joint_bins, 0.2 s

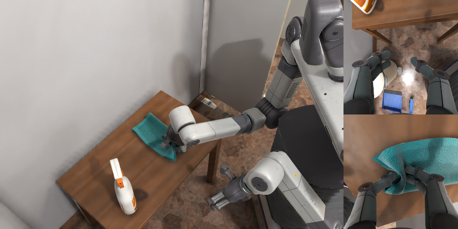R joints 34 -6 -23 103 -15 -105 67, 618 -171 467, 13 -16 -98, 64 -74 21, 15, tips 0 -15 143, 12 17 145, -12 17 145. L joints 17 22 -44 144 -7 -93 86, 494 104 570, 46 -18 -87, -72 -65 -25, 42, tips 0 30 145, 12 -29 147, -12 -29 147. Torso joints 17. Camera 646 531 1567, -2 -62 -78, -100 8 -3

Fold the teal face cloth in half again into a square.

129 129 128 128 128 128 128 22 128 130 128 128 127 128 128 127 128 128 128 128 128 128 128 128 84 128 128 128 128 128 128 128 128 128 128
